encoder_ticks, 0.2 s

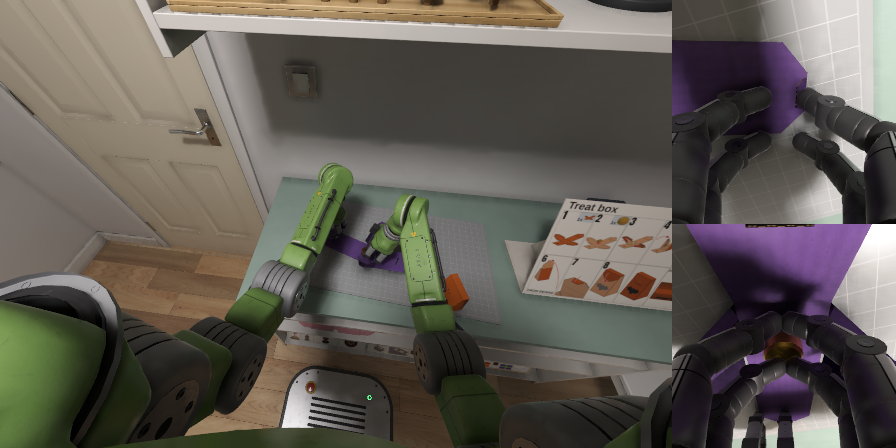R joints -12 -13 63 55 153 119 -8, 512 -50 833, 8 25 -97, -95 32 0, 0, tips 19 -8 146, 18 5 146, -18 7 145, -18 -6 145. L joints -13 17 34 52 39 -128 -52, 586 106 823, 4 10 -99, 32 94 10, 16, tips 19 16 147, 18 -16 147, -18 -17 147, -18 15 147. Torso joints 692. Base. Camera 105 11 1529, 58 9 -81, 15 -99 0
1914,1900,2765,2669,3786,3403,1960,0,19,-8,146,18,5,146,-18,7,145,-18,-6,145,1898,2241,2439,2636,2496,596,1460,16,19,16,147,18,-16,147,-18,-17,147,-18,15,147,692,0,0,2048

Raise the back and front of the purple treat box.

1913,1901,2763,2668,3785,3402,1961,0,19,-5,145,18,1,144,-18,6,144,-18,-4,144,1889,2240,2452,2636,2487,576,1475,44,19,25,147,18,-36,146,-18,-34,146,-18,24,146,692,0,0,2048
